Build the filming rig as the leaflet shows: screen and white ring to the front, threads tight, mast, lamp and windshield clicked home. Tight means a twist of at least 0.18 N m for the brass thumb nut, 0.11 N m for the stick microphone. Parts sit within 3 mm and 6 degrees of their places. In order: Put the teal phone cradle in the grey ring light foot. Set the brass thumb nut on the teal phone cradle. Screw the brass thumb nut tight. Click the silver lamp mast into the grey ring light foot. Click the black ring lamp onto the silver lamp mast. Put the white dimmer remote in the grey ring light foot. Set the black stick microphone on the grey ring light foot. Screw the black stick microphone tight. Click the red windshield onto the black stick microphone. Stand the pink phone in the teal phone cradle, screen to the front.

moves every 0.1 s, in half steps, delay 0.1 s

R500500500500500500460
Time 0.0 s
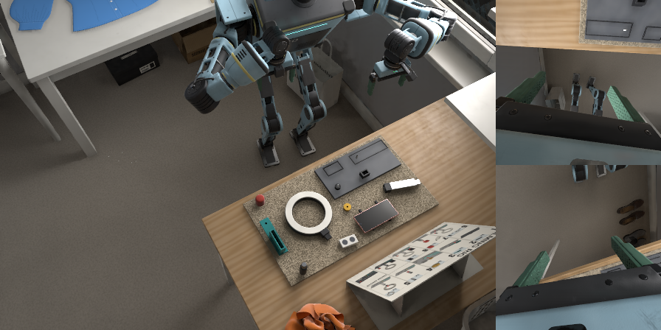C559 R513818523499600500595501531110e450798497 L611817513500600500405500468110e661791563

R492506490500506500460e482496506 L504490509500502500500e504490509
R483514475500514500460e457492516 L511474521499508498500e514470518
R477518468500520500460e447486522 L520454538498518493500e518446535
R479516468500522500465e450482521 L525440549498530491500e524428547
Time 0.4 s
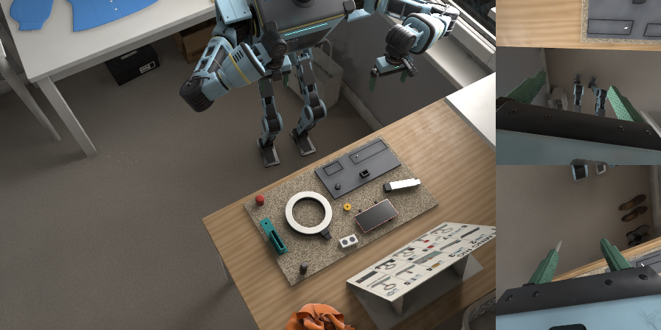C559 R510821518499600501598501522060e442796500 L614811517502600499403502475110e664784568

R487510478500518500500e468486515 L529432558500542492500e521422559
R494504492 L528430562502550492500e518426564
R500500498498502500500 L527434566501554494500e514434569
R500500500 L522442571503556497500e515458565
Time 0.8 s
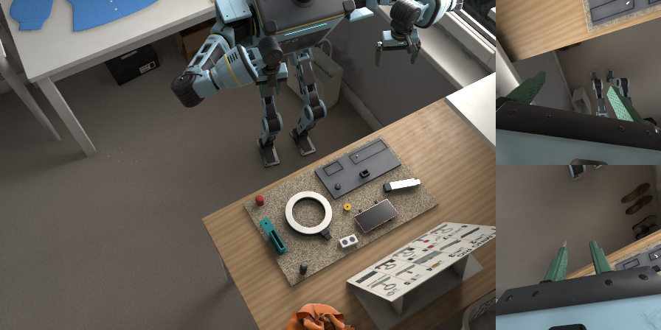C559 R508822515499600500599501514039e438794502 L620796531507600497401507512110e668768582

L509470574506558501500e516490551
L491510572507558504500e521516540
L480546559507554506500e518530527
L472568539506546508500e515536514
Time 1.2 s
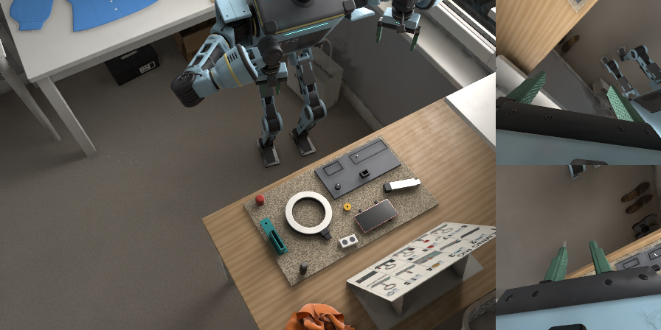C559 R508822515499600500599501514039e438794502 L618797546504600498415504553110e672770592

L472566522504532507500e509530504
L478552513503518505500
L488532507501508502500
L495512503
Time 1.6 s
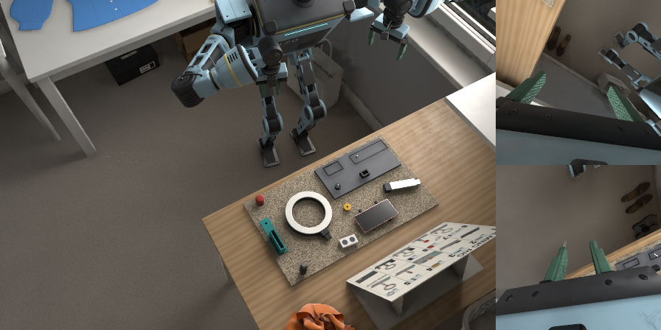C559 R508822515499600500599501514039e438794502 L614808550500600500425500566110e674775592

hold
hold
B501500501
B509499504
B522498511
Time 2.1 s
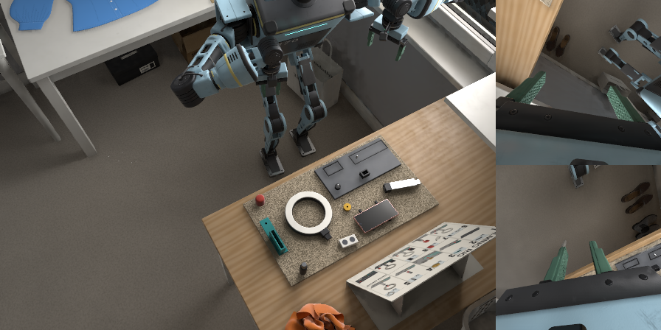C559 R509822515499600500599501514039e439794500 L614808550500600500425500566110e674775592

B536497518
B548496524
B555496528
B558496530
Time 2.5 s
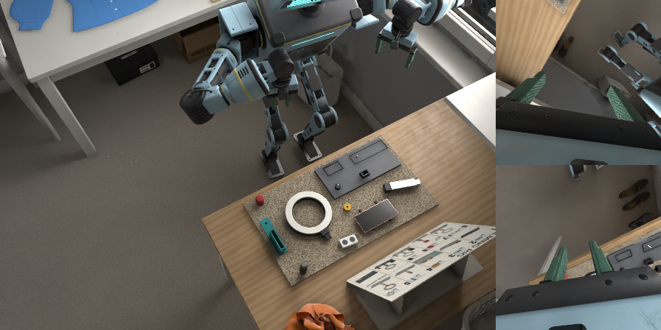C559 R520822494499600500598501521039e452794475 L623808536500600500420500561110e680775583

B557496530
B553496527
B544496523
B533497517
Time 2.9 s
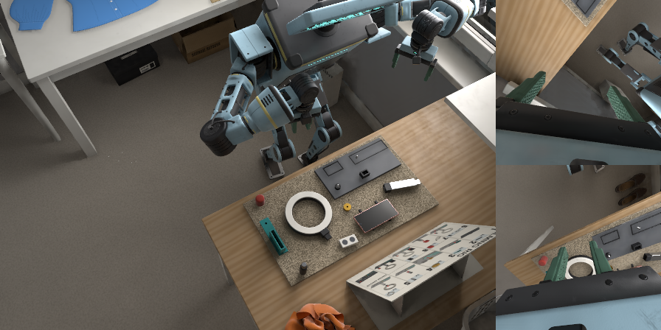C559 R537822470499600500596501529039e469794446 L635809521500600500416500554110e688775573

B519498510
hold
hold
R491506487500508500500e478492507 B500500500
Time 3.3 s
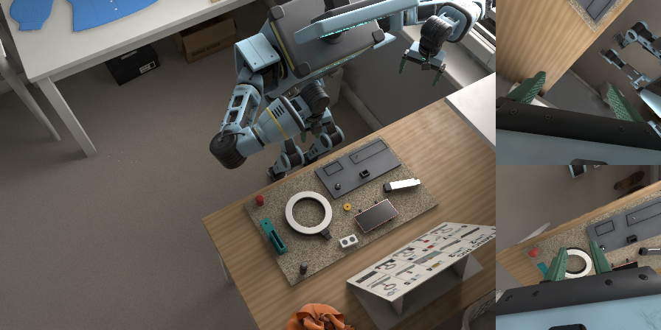C559 R540822466499600500595501531039e473794440 L638808518500600500415500552110e690775571

R486516464500518500500e457486514
R483524444500536500500e448480520
R476528439500554500500e447492522
R472528438498566500500e452508521
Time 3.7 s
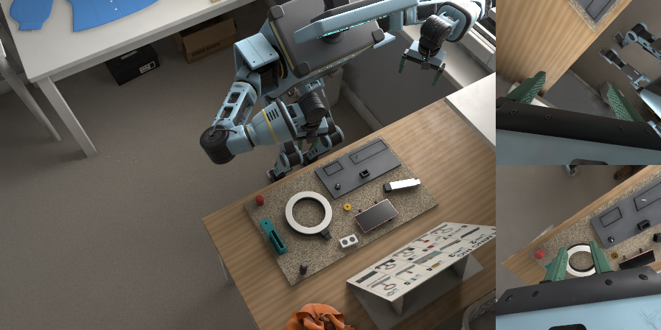C559 R536827455499600500600501504039e463792444 L638809518500600500415500552110e690775571

R474530436498570500500e458512519
R477528435498574500500
R478528439500576500500
R477526441500578498500
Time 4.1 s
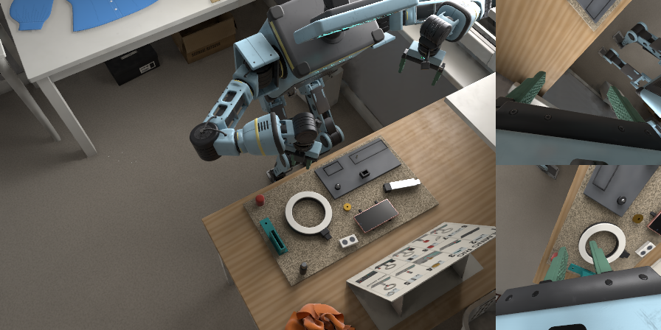C559 R530833441499600500587501450039e456794447 L638808518500600500415500552110e690775571

R477526443499578498500
R477526443498578500500
R477526443500578500500
R479524443500578500500e490502506
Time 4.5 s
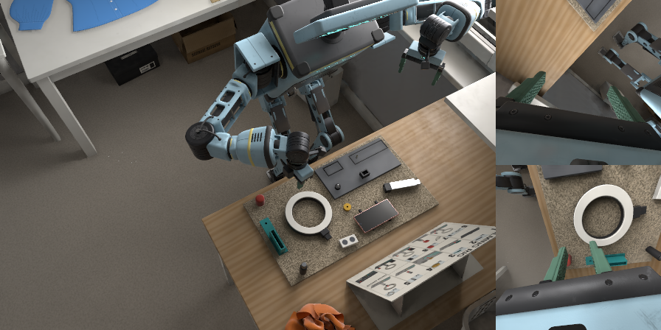C559 R525839428500600501543501410039e453797449 L638808518500600500415500552110e690775571

R477524443500580500500e493500504
R477522443498580500500
R475524443498578500500
R475524443500576500500
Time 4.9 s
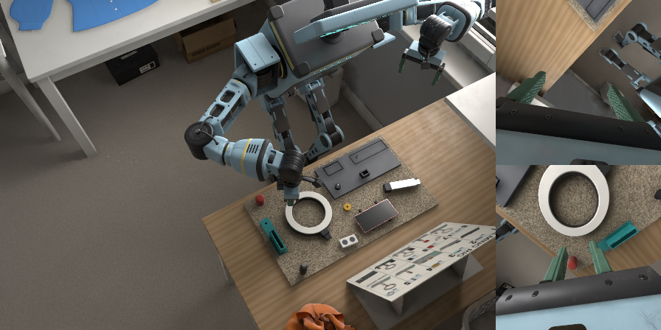C559 R520844416500600500483500401039e452798450 L638808518500600500415500552110e690776571

R473526440500576500500
R474526438500576500500
R472530438500572500500
R473536440498566500500
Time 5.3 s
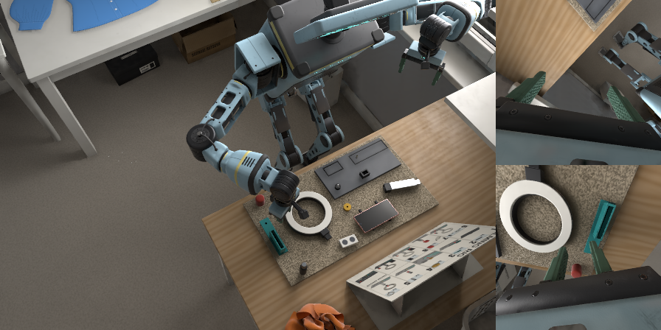C559 R514851402500600501432500426039e454800449 L638808518500600500415500552110e690776571

R476540447498558500500
R484542465500540500500
R494538484500522500500
R499524496498510500500
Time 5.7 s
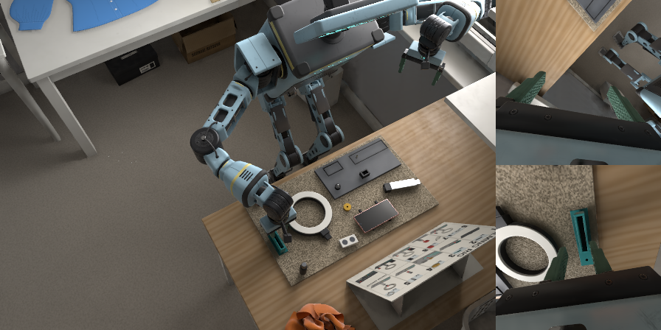C559 R510860394500600501412500452039e456803448 L638808518500600500415500552110e690776571

hold
hold
R500500500
R498500500
R493500494501500502500
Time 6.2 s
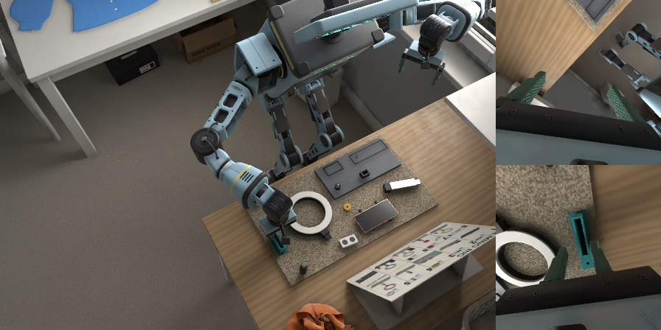C559 R510860394500600500412500453039e455804448 L638808518500600500415500552110e690776571

R488502491
R491518494
R497534497
R500536500
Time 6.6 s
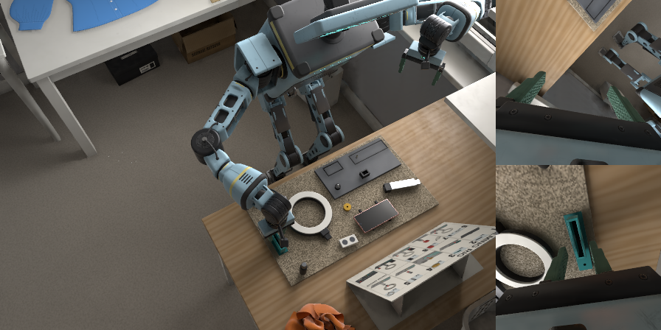C559 R508863393499600501412499453039e456805448 L638808518500600500415500552110e690776571

R500526500
R500514500
hold
R500500500
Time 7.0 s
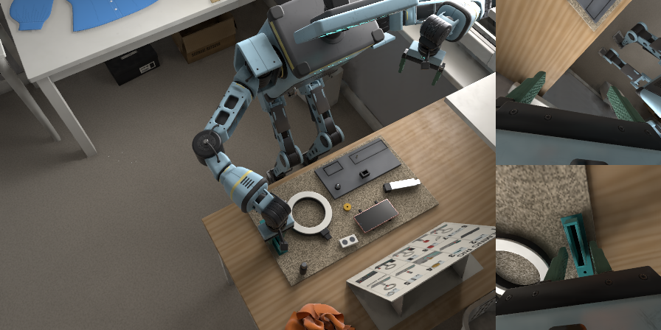C559 R508868393499600501412499453039e456806448 L638808518500600500415500552110e690776571

R500500500500502500461
hold
hold
hold
